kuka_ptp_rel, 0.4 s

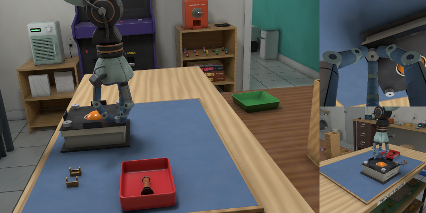R joints 3 29 93 1 49 -134, 516 -28 86, 1 0 -100, -65 76 0, 17, tips 0 -17 146, 14 7 146, -14 8 146. Torso joints 256. Base. Camera 583 -799 388, 4 94 -35, 100 -7 -6

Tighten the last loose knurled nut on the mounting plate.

PTP_REL {A1 -0.03, A2 -0.01, A3 0.09, A4 -0.10, A5 -0.16, A6 45.50}
GRIP(1.6)
SET_thumb({thumb_x 0.0, thumb_y 1.7, thumb_z -0.6})
SET_index({index_x -3.0, index_y -1.0, index_z -1.5})
SET_middle({middle_x 3.2, middle_y -1.8, middle_z -1.7})
